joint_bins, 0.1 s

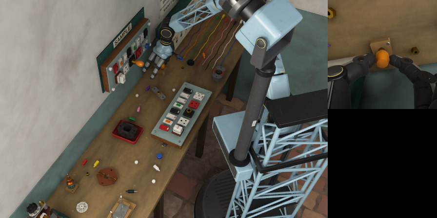R joints 2 48 41 99 -46 41 -61, 710 330 858, 12 7 -99, -54 84 0, 23, tips 0 -24 175, 30 115 165, 0 22 177, -30 116 164. Torso joints 463. Camera -799 734 2347, 61 -17 -77, -26 -97 1

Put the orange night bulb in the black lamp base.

129 127 129 128 129 130 127 13 128 128 128 128 126 129 128 128 128 128 126 129 128
